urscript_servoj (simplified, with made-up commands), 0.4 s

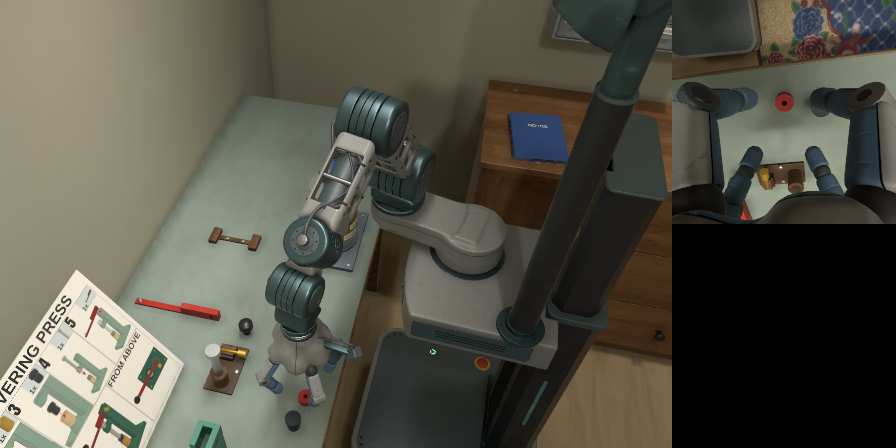R joints 11 -88 28 101 0 52 37, 310 357 897, -1 -1 -100, 77 64 -1, 80, tips 0 -50 157, 50 0 157, 0 49 157, -49 0 157. Torso joints 581. Base. Camera 109 864 1878, 18 -66 -73, -96 -27 0
servoj([0.1931, -1.5408, 0.4822, 1.7567, -0.0071, 0.9109, 0.6537])
rq_move(128)
set_thumb([0.000, -0.050, 0.157])
set_index([0.050, 0.000, 0.157])
set_middle([0.000, 0.049, 0.157])
set_ring([-0.049, 0.000, 0.157])
set_torso([0.581])
set_base([0.000, 0.000, 0.0000])

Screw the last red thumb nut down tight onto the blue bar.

servoj([0.1972, -1.5497, 0.5046, 1.7736, 0.0001, 0.8606, 0.6438])
rq_move(127)
set_middle([0.000, 0.050, 0.157])
set_ring([-0.050, 0.000, 0.157])
set_base([0.000, 0.000, -0.0001])
